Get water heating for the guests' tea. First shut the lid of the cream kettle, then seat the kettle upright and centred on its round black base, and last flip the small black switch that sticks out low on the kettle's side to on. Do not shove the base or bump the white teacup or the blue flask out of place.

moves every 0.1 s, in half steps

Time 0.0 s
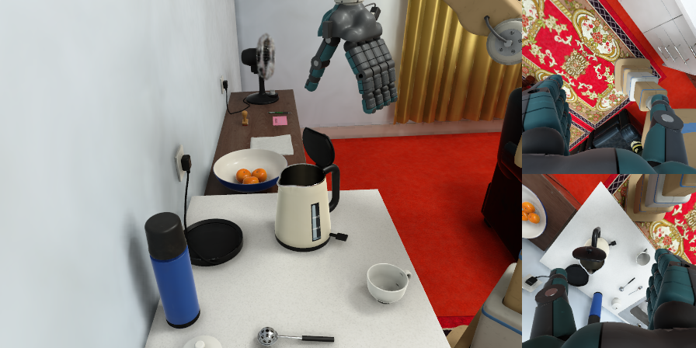C530 R542569465499600500570501429157t500404681i543593684m514593684r486593684l457593684e592498531 L701569338501600500430500572157t500597680i543407683m514407683r486407683l457407683e783504348

R505502503 L506502501
R505496503 L506498501
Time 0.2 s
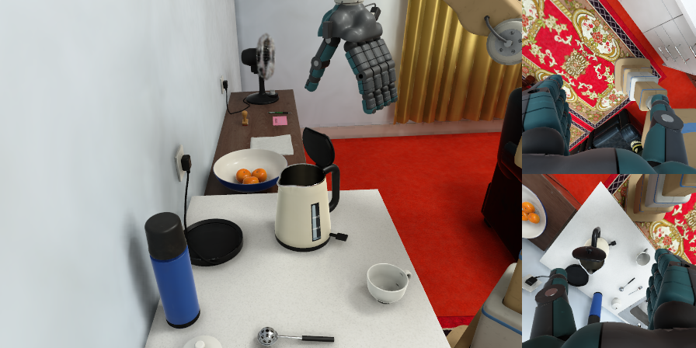C530 R542569465499600501570501429157t500404681i543593684m514593684r486593684l457593684e592498531 L701569338501600500430501572157t500597680i543407683m514407683r486407683l457407683e783503348

R505482505e505472493 L506484501e500480502
R505466505e503456493 L508468501e502466498
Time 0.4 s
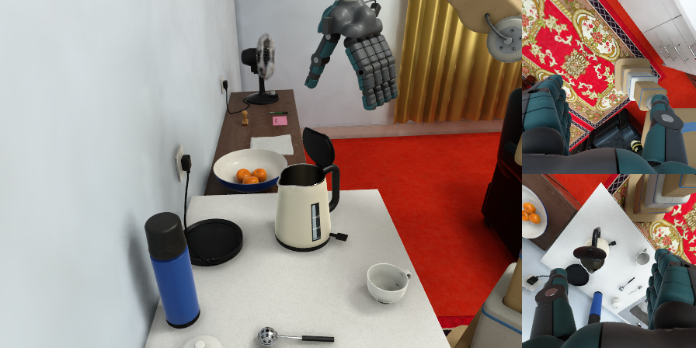C530 R542566466499600501570501429157t500404681i543593684m514593684r486593684l457593684e592496531 L701566338501600500430500572157t500597680i543407683m514407683r486407683l457407683e783502348

R505454503e507442491 L508456501e498444511
R505450503e510440486 L509452503e495432521
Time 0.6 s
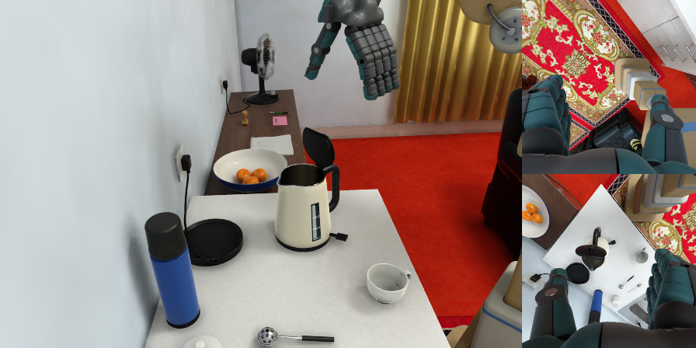C530 R542560465499600501570501429157t500404681i543593684m514593684r486593684l457593684e592491531 L701561338501600500430501572157t500597680i543407683m514407683r486407683l457407683e783497349

R505454503e508442488 L506456501e497438517
R503460504e506446489 L506462501e498446511
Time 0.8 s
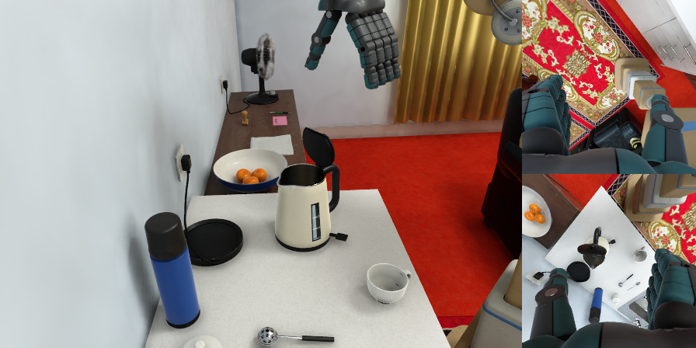C530 R542555465499600500570501429157t500404681i543593684m514593684r486593684l457593684e593486531 L701555338501600500430501572157t500597680i543407683m514407683r486407683l457407683e783490350

R505466503e505450491 L506466501e497452507
R505468503e503452491 L506468501e498456502
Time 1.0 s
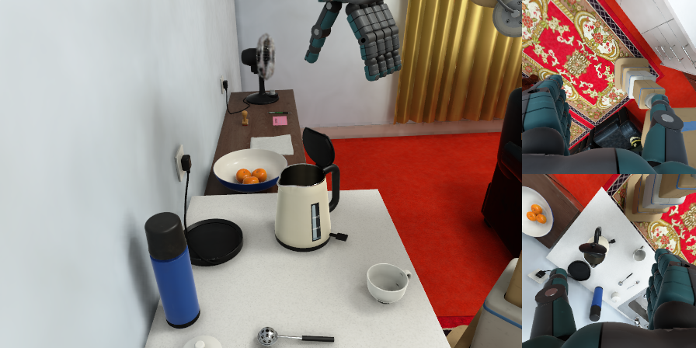C530 R542551465499600500570501429157t500404681i543593684m514593684r486593684l457593684e593481531 L701551338501600500430501572157t500597680i543407683m514407683r486407683l457407683e783486350

R505478503e501458494 L506480501e499468496
Le500482498
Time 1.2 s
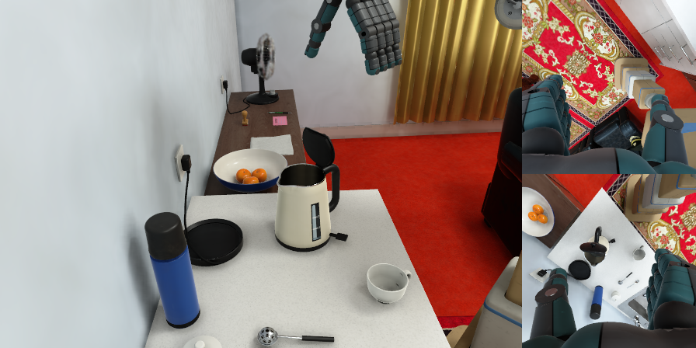C530 R542549465499600501570501429157t500404681i543593684m514593684r486593684l457593684e592477531 L701549338501600500430500572157t500597680i543407683m514407683r486407683l457407683e783483349

hold
hold
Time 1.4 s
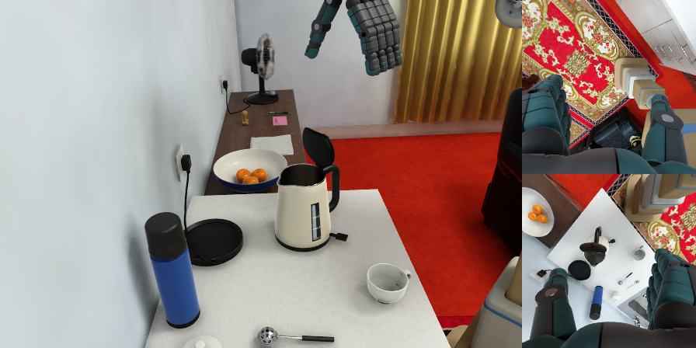C530 R542549465499600501570501429157t500404681i543593684m514593684r486593684l457593684e592477531 L701550338501600500430500572157t500597680i543407683m514407683r486407683l457407683e783483348

hold
hold
R498508500498496498500t500501500i500499500m500499500r500499500l500499500
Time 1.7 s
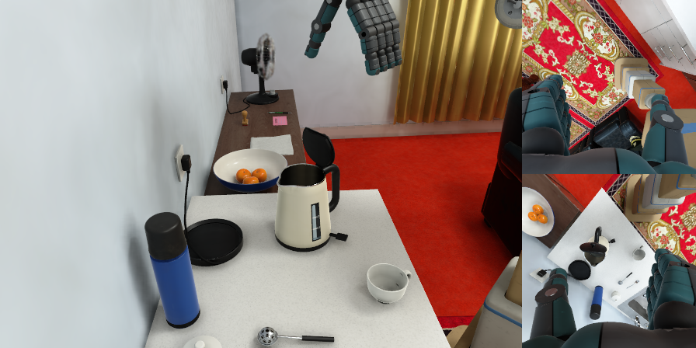C530 R542549465499600501570501429157t500404681i543593684m514593684r486593684l457593684e592477531 L701549338501600500430500572157t500597680i543407683m514407683r486407683l457407683e783483349

R491518497493490495500t500502500i500498500m500498500r500498500l500498500
R488530498489484494500t500503501i500499500m500499500r500499500l500499500
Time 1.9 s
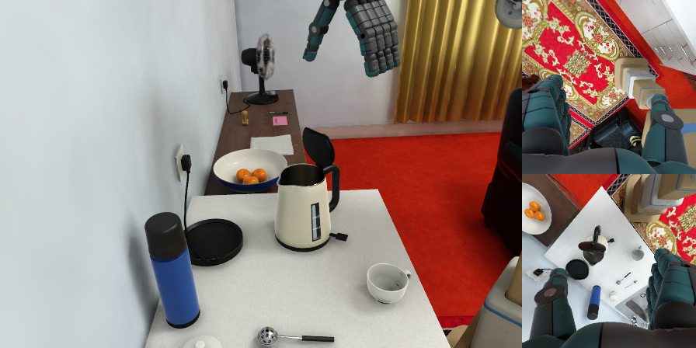C530 R540551465501600498573498431157t500405681i543592684m514592684r486592684l457592684e592477530 L701549338501600500430501572157t500597680i543407683m514407683r486407683l457407683e783482349

R484542501486480490500t500509503i500496501m500496501r500496501l500496501
R476550502480474489500t500503500i500496500m500496500r500496500l500496500
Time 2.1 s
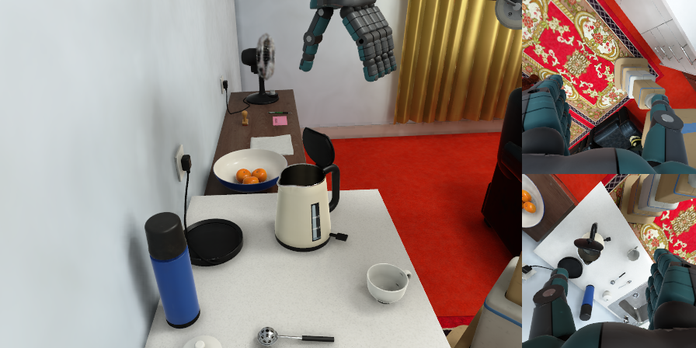C530 R538555464506600494578492437157t500407681i543591684m514591684r486591684l457591684e590479530 L701549338501600500430500572157t500597680i543407683m514407683r486407683l457407683e783482349

R474556502476468490500t500503499
R474560504475468494500i500497499m500497499r500497499l500497499
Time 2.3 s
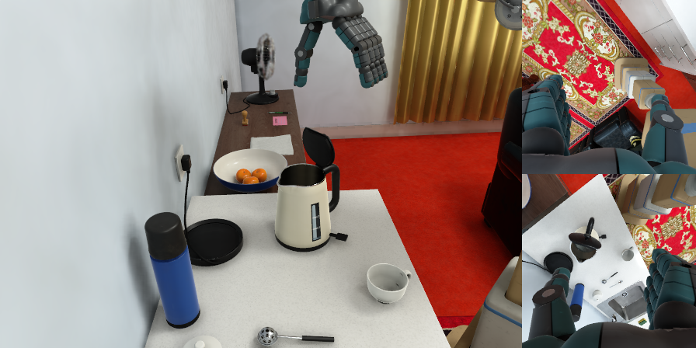C530 R535561464512598486584482449152t500410682i543588684m514588684r486588684l457588684e587482530 L701549338501600500430500572157t500597680i543407683m514407683r486407683l457407683e783482349

R475562506471468497500t500504498i500494499m500494499r500494499l500494499
R477560508469468497500t500508499i500496500m500496500r500496500l500496500
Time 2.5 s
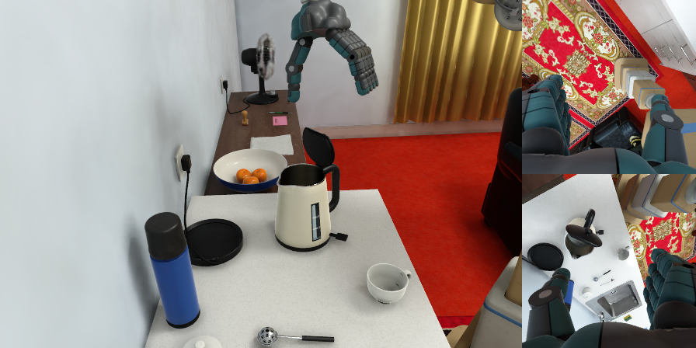C530 R532568464517596477589475462149t500411681i543585684m514585684r486585684l457585684e584485530 L701549338501600500430501572157t500597680i543407683m514407683r486407683l457407683e783482349

R477562510467468499500t500505499i500494500m500494500r500494500l500494500
R482562513468470503500t500509500i500495500m500495500r500495500l500495500
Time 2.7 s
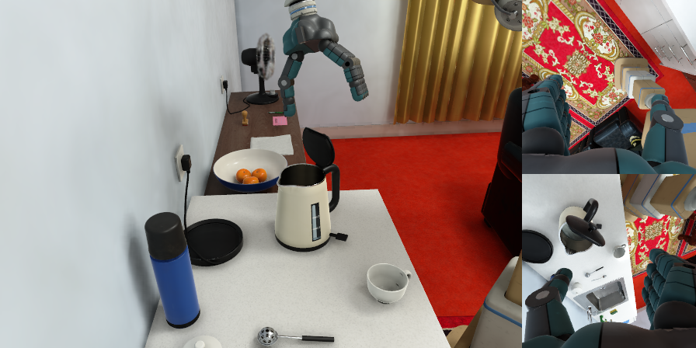C530 R529575466522592467593470477141t500416681i543582684m514582684r486582684l457582684e582486527 L701549338501600500430501572157t500597680i543407683m514407683r486407683l457407683e783482349

R484562515466472506500t500506500i500493500m500493500r500493500l500493500
R489564516465476508500t500510500i500490500m500490500r500490500l500490500
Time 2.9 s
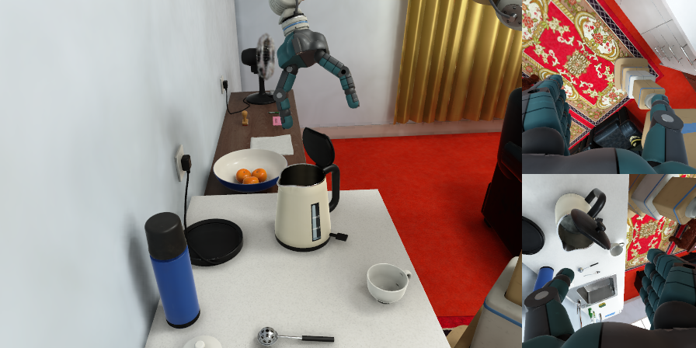C530 R527582467525587458595469491133t500420681i543578684m514578684r486578684l457578684e579488524 L701549338501600500430501572157t500597680i543407683m514407683r486407683l457407683e783482349

R490564516463480510500t500505501i500498500m500498500r500498500l500498500
R496558515467484510500t500514502i500495501m500495501r500495501l500495501
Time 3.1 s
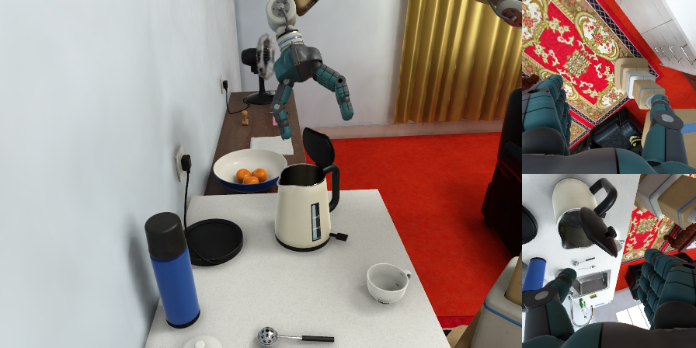C530 R526589469526582449596471503124t500424681i543574684m514574684r486574684l457574684e576491520 L701549338501600500430501572157t500597680i543407683m514407683r486407683l457407683e783483349

R498552511471490507500t500502500i500497500m500497500r500497500l500497500 L510502500
R497538507477496506500t500502499
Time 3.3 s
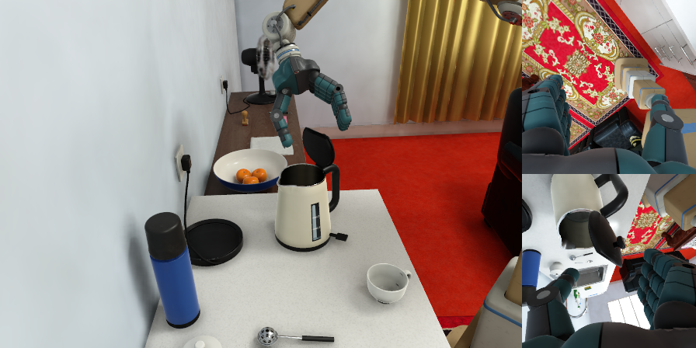C530 R525595470527576441596474511118t500429682i543572684m514572684r486572684l457572684e572494515 L701549338501600500430501572157t500597680i543407683m514407683r486407683l457407683e783483349

R499524504485498505500t500500498i500497499m500497499r500497499l500497499
R502512502t500501499i500496500m500496500r500496500l500496500
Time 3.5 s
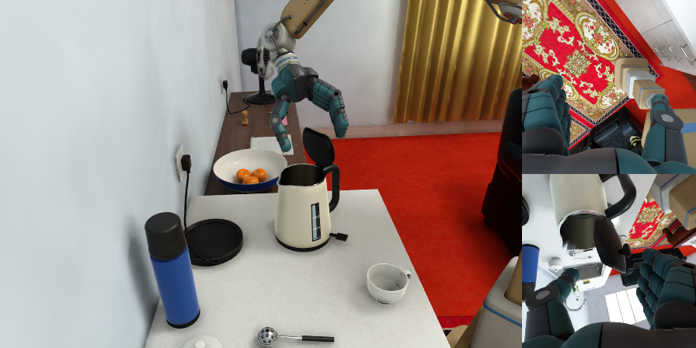C530 R525598471527572436596476513116t500428681i543570684m514570684r486570684l457570684e570497513 L701549338501600500430501572157t500597680i543407683m514407683r486407683l457407683e783483349

Ri500499500m500499500r500499500l500499500
R504500499500502500500t500512501i500495501m500495501r500495501l500495501
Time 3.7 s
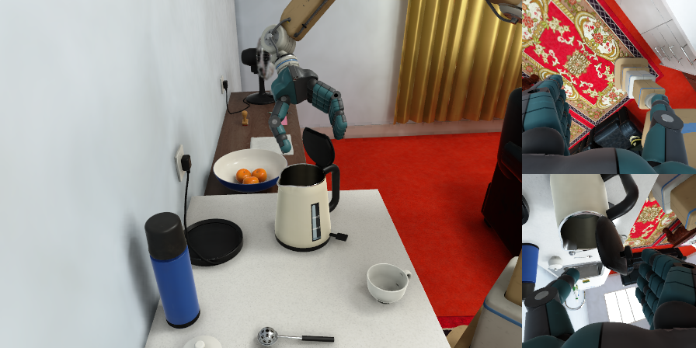C530 R525598470527572436596476514114t500429681i543568684m514568684r486568684l457568684e570498512 L701549338501600500430501572157t500597680i543407683m514407683r486407683l457407683e783483349

Rt500502500i500498500m500498500r500498500l500498500
Rt500506500i500497500m500497500r500497500l500497500
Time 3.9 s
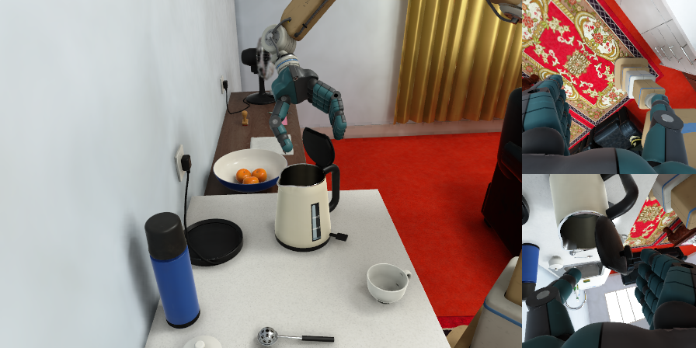C530 R525598470526572435596476513107t500434681i543566684m514566684r486566684l457566684e570498512 L701549338501600500430501572157t500597680i543407683m514407683r486407683l457407683e783483349

Rt500497499i500500499m500500499r500500499l500500499
hold
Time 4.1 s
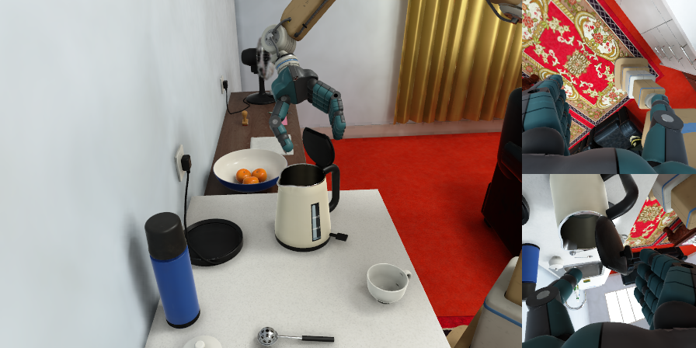C530 R525598470526572435596476513107t500433681i543566684m514566684r486566684l457566684e570498512 L701549338501600500430501572157t500597680i543407683m514407683r486407683l457407683e783483349

R506500501
R508500501
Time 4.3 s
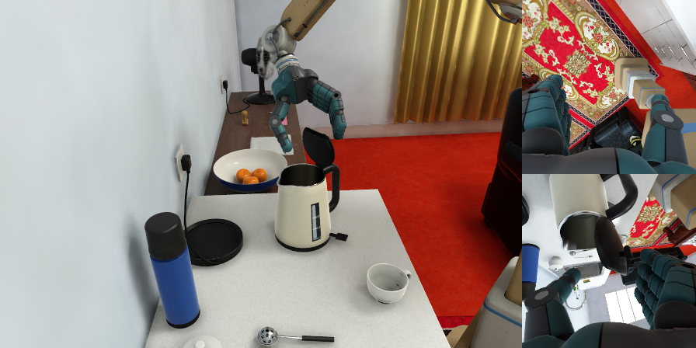C530 R525598471526572436596476513109t500432680i543566683m514566683r486566683l457566683e570497513 L701549338501600500430501572157t500597680i543407683m514407683r486407683l457407683e783483349

hold
Rt500499500
hold
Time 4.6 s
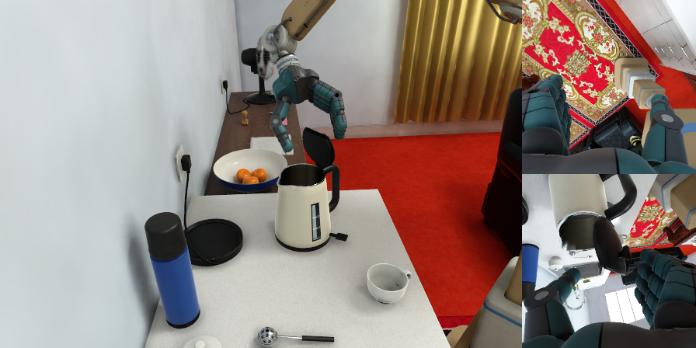C530 R525598471526572435596476513110t500431680i543566683m514566683r486566683l457566683e570497513 L701549338501600500430501572157t500597680i543407683m514407683r486407683l457407683e783483349

hold
R497500494501504504500
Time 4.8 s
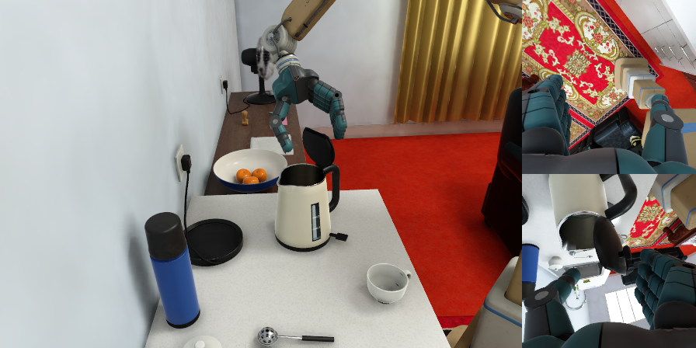C530 R525598470526572436596476512110t500431680i543566683m514566683r486566683l457566683e570497513 L701549338501600500430501572157t500597680i543407683m514407683r486407683l457407683e783483349

R488498488503508508500
R477496482506512513500
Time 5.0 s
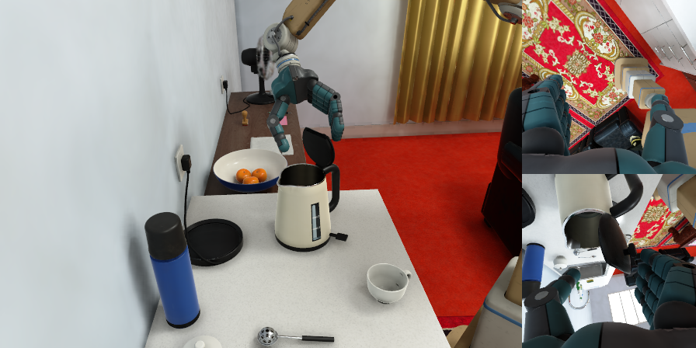C530 R523598469521574436598480509110t500431680i543566683m514566683r486566683l457566683e571496514 L701549338501600500430501572157t500597680i543407683m514407683r486407683l457407683e783483349

R470496477507516517500
R465496475509522519500
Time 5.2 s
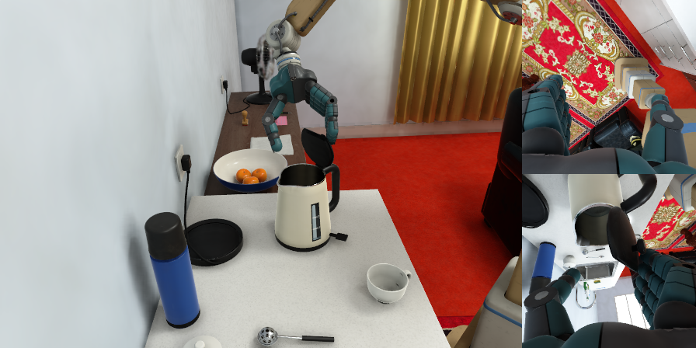C530 R518598466511577437599486501110t500431680i543566683m514566683r486566683l457566683e573494517 L701549338501600500430501572157t500597680i543407683m514407683r486407683l457407683e783483349

R463496476510524521500
R466500479510524523500
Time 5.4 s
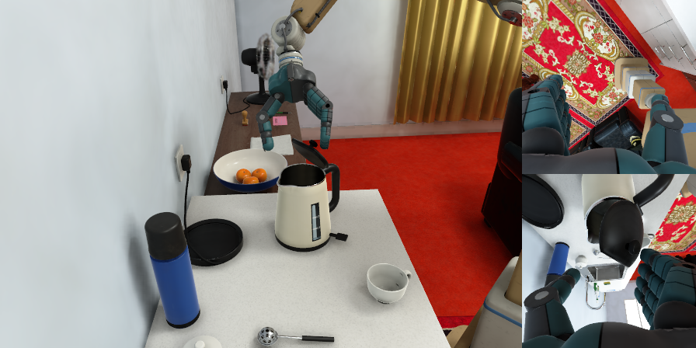C530 R513598463499580440600495492110t500431680i543566683m514566683r486566683l457566683e575493520 L701549338501600500430501572157t500597680i543407683m514407683r486407683l457407683e783483349

R470506481510524525500
R470514481508524525500
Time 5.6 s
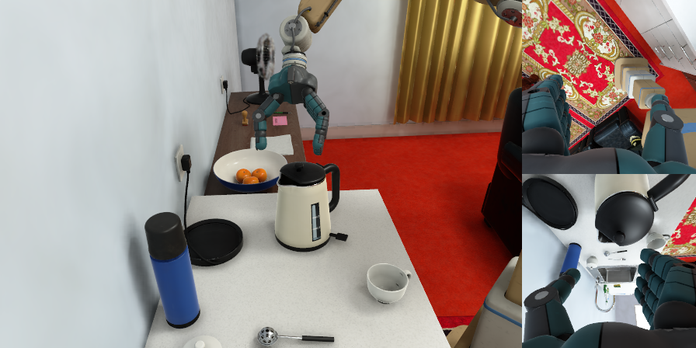C530 R509599461486581443598505482110t500431680i543566683m514566683r486566683l457566683e577492524 L701549338501600500430501572157t500597680i543407683m514407683r486407683l457407683e783483349

R472520480508524523500
R479526483507518517500
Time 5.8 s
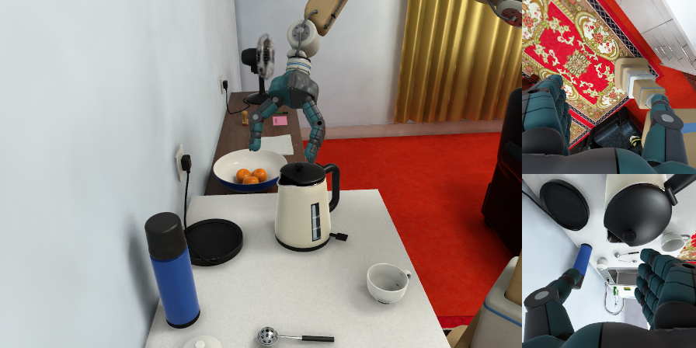C530 R507600459477581446596512476110t500431680i543566683m514566683r486566683l457566683e577491522 L701549338501600500430501572157t500597680i543407683m514407683r486407683l457407683e783483349

R486530486506514511500
R488534490506510509500
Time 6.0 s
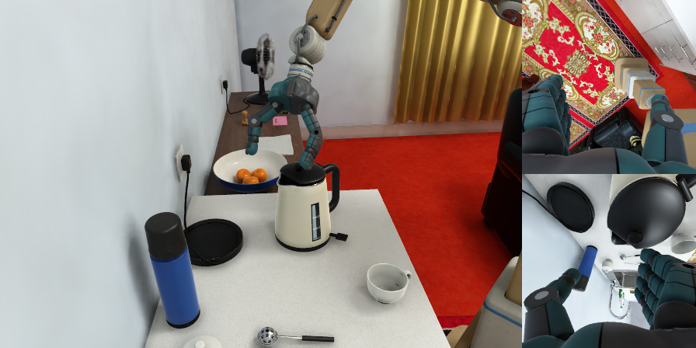C530 R504604457469581450594517470110t500431680i543566683m514566683r486566683l457566683e575490516 L701549338501600500430501572157t500597680i543407683m514407683r486407683l457407683e783482349

R493534495503506508500
R496534501501504504500
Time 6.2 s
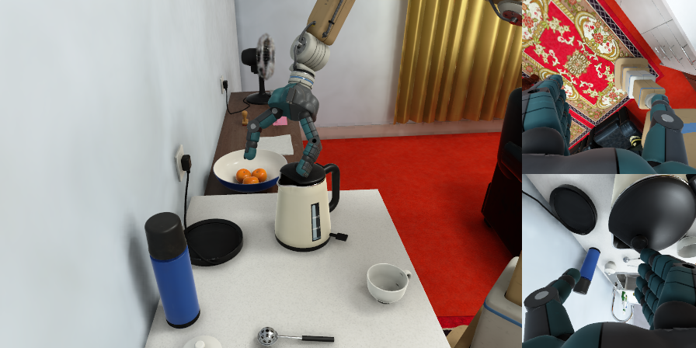C530 R503608457467581451593520469110t500431680i543566683m514566683r486566683l457566683e573490510 L701549337501600500430501572157t500597680i543407683m514407683r486407683l457407683e783482349

R500532502500502502500
R502532502
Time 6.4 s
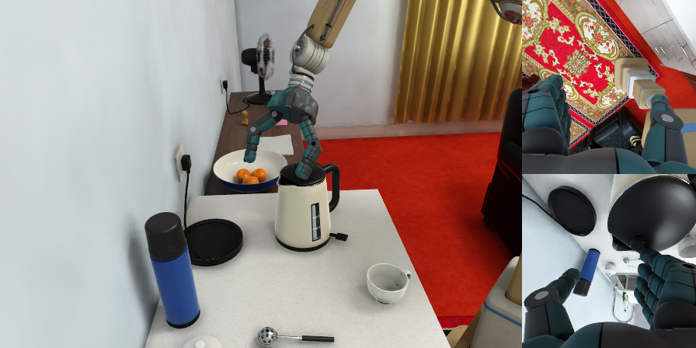C530 R503609457468581451593518468108t500431680i543565683m514565683r486565683l457565683e572490505 L702549338501600500430501572157t500597680i543407683m514407683r486407683l457407683e783483349

R501540504
R499548506i500502501
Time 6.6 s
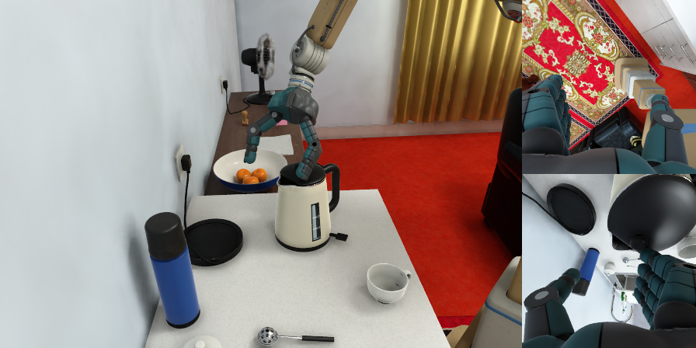C530 R503609456467581451593519469110t500431680i543566682m514566682r486566682l457566682e570491501 L704549338500600500430500572157t500597680i543407683m514407683r486407683l457407683e783482349

R500552510i500502501m500501501r500501501l500501501
R488514500500500498500t500501500i500498502m500498501r500498501l500498501 L484502501
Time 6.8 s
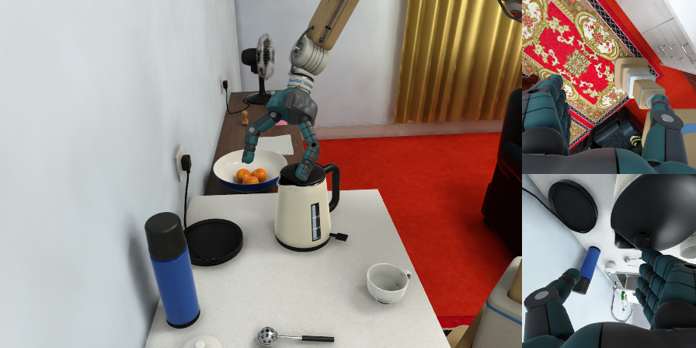C530 R502608455466580451593521470112t500431680i543568682m514568682r486568682l457568682e570492498 L705550338500600500430500572157t500597680i543407683m514407683r486407683l457407683e782481350

R490514502i500496502 L480502499
Ri500496502
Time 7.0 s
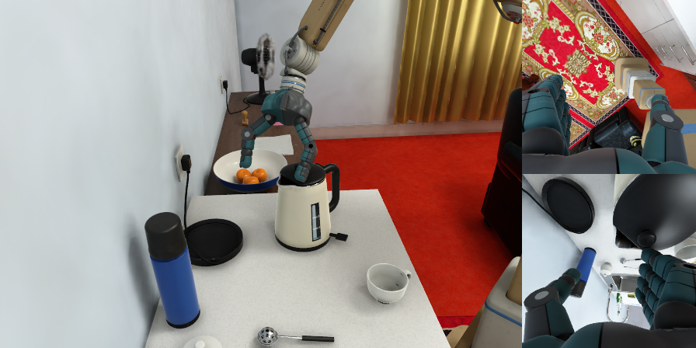C530 R500609453473583451595516474111t500431680i543568683m514568683r486568683l457568683e569492496 L702550337501600500430501572157t500597680i543407683m514407683r486407683l457407683e782481350

R500508512495512509500t500501500i500495502
Ri500494502
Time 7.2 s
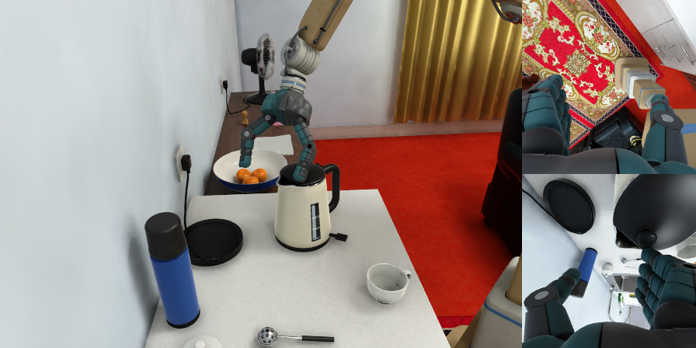C530 R500609453472583451595517473110t500431680i543567683m514567683r486567683l457567683e570492497 L702550337501600500430501572157t500597680i543407683m514407683r486407683l457407683e782481350

Ri500494502
R498506511i500495502
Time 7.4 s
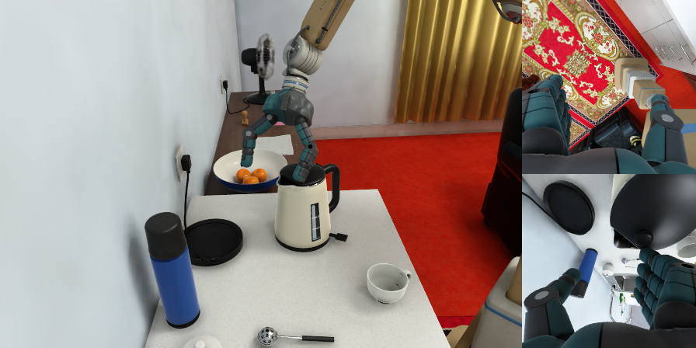C530 R501609454471583452594516470107t500432680i543565683m514565683r486565683l457565683e570491498 L702550337501600500430500572157t500597680i543407683m514407683r486407683l457407683e783482349

R498504511
R497502507
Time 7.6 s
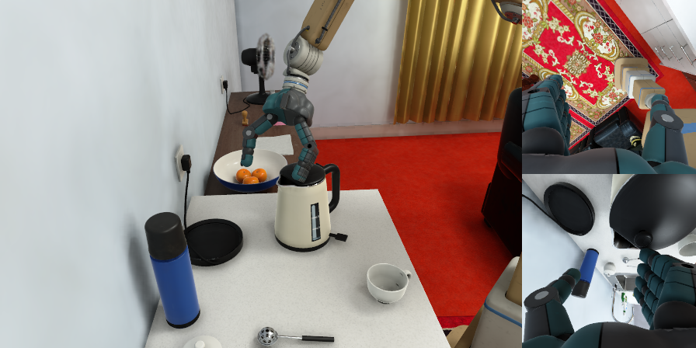C530 R501609454470582451594516469108t500432680i543565683m514565683r486565683l457565683e570491499 L701550337501600500430500572157t500597680i543407683m514407683r486407683l457407683e783483349

R499500506
R499498504
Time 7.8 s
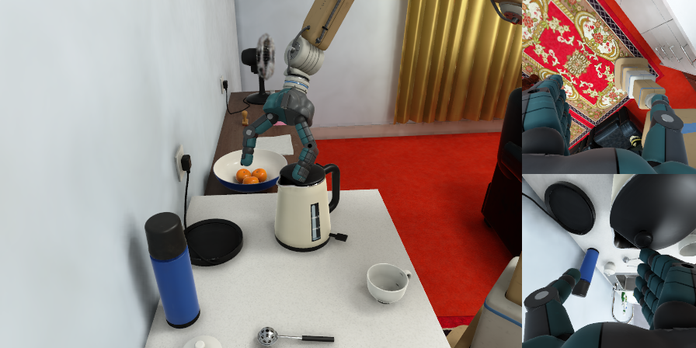C530 R501609454469582451594517469108t500432680i543565683m514565683r486565683l457565683e570491500 L701550337501600500430500572157t500597680i543407683m514407683r486407683l457407683e783483348

R499498504
R501496504t500499500i500497502m500501500r500501500l500501500
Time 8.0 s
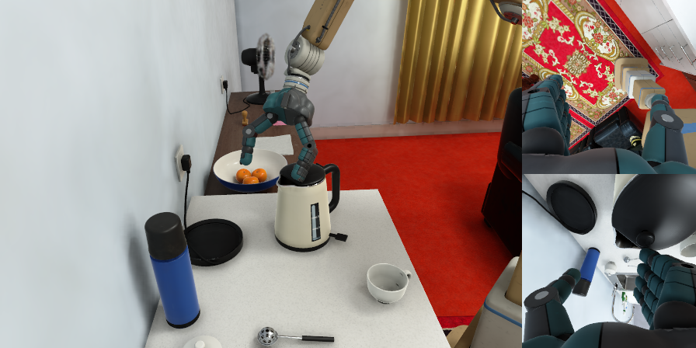C530 R500609454468581451593518469108t500432680i543565684m514565684r486565684l457565684e571491501 L701549337501600500430501572157t500597680i543407683m514407683r486407683l457407683e783483348

R505490505m500501500r500501500l500501500
R509484507496500501500t500501500i500498501m500501500r500501500l500501500
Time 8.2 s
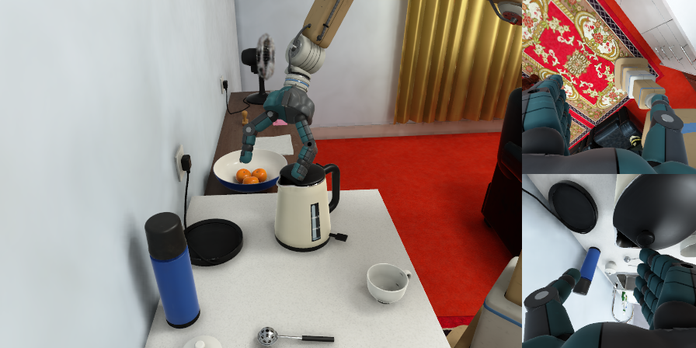C530 R501607455468581451593519469108t500431680i543565684m514565684r486565684l457565684e571490503 L701549338501600500430501572157t500597680i543407683m514407683r486407683l457407683e783483348

R521488515490504491500t500504501i500498500m500499500r500499500l500499500
R535498525485508484500t500502500i500499500
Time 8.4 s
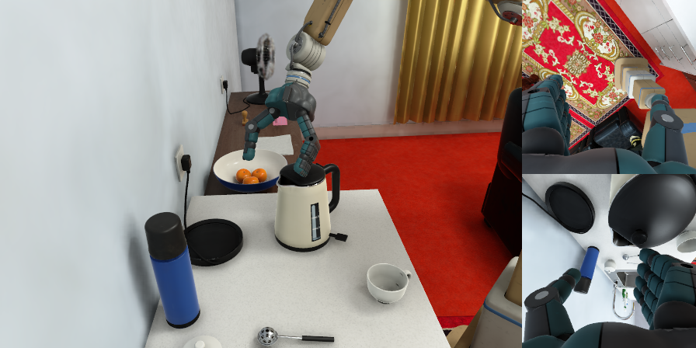C530 R503606457470580448593513466107t500433680i543565684m514565684r486565684l457565684e573490508 L701549338501600500430501572157t500597680i543407683m514407683r486407683l457407683e783483348

R540502532480514477500t500504501
R541500536473518470500t500512500i500496500m500496500r500496500l500496500
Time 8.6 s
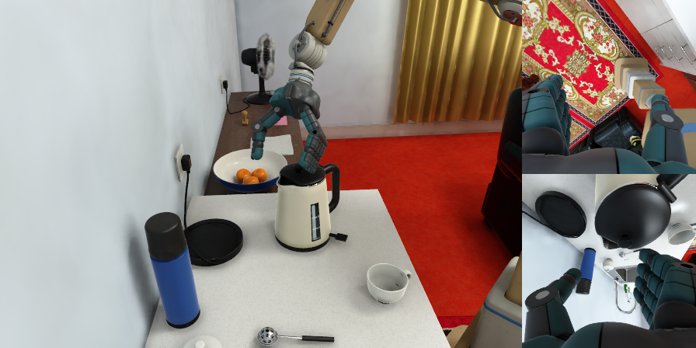C530 R507606460474578443592501460105t500434681i543564684m514564684r486564684l457564684e574492517 L701549338501600500430500572157t500597680i543407683m514407683r486407683l457407683e783484348

R540496542469522463500t500504500
R537494549467526459500t500504500i500496500m500496500r500496500l500496500
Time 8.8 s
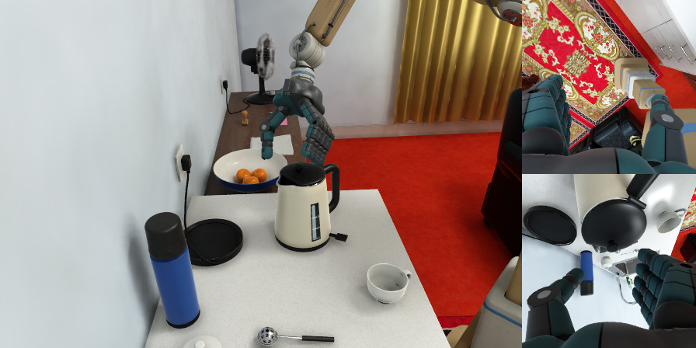C530 R512606465480574436586482453097t500439681i543562684m514562684r486562684l457562684e577497528 L701549338501600500430500572157t500597680i543407683m514407683r486407683l457407683e783484348

R531494554464528455500t500503500i500496500m500496500r500496500l500496500
R530498560465530449500t500504500i500496500m500496500r500496500l500496500
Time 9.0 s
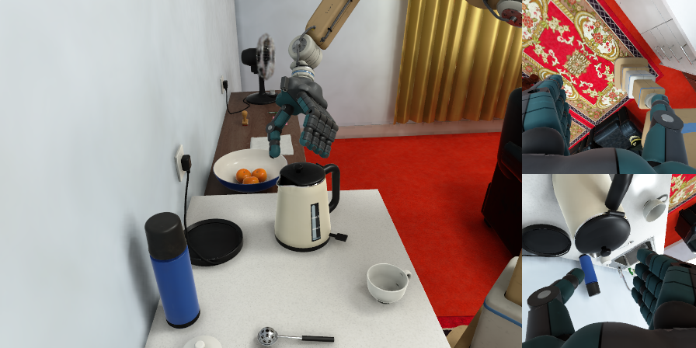C530 R515605471485567428575461447095t500439681i543560684m514560684r486560684l457560684e581504540 L701549338501600500430500572157t500597680i543407683m514407683r486407683l457407683e783483348

R527500564468532444500i500496500m500496500r500496500l500496500e528550558
R527506566470532444500t500504500i500494500m500494500r500494500l500494500e538568571
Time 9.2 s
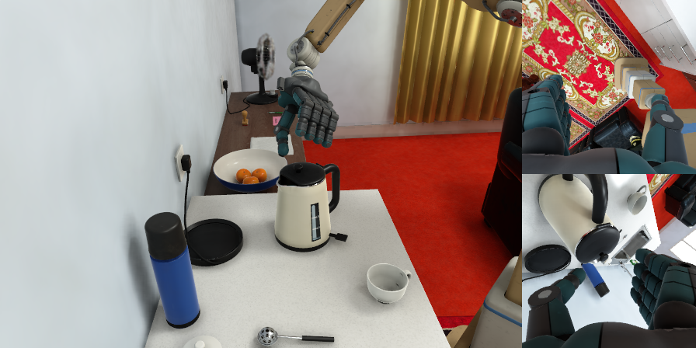C530 R518605479489561422557440445090t500441681i543557684m514557684r486557684l457557684e584510546 L701549338501600500430500572157t500597680i543407683m514407683r486407683l457407683e783483348

R530516570474532442500t500504500e543580566
R533524574476532439500t500506500i500494500m500494500r500494500l500494500e544586556
